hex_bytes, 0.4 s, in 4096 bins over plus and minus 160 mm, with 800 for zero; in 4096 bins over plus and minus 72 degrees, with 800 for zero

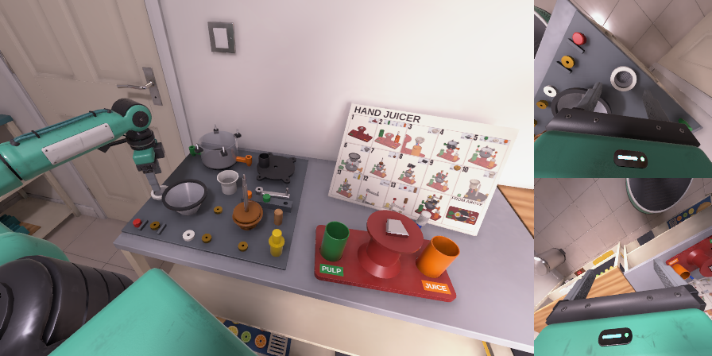R 496 185 -65, 0 100 0, -81 0 59, 110. L -339 477 567, 0 100 0, -29 0 96, 76. Base. Head 36 40. Camera 566, 0 64 77, 100 0 0

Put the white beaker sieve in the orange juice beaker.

7FA7FF80280080080000082480A9078087FC80B4FA800800800800800
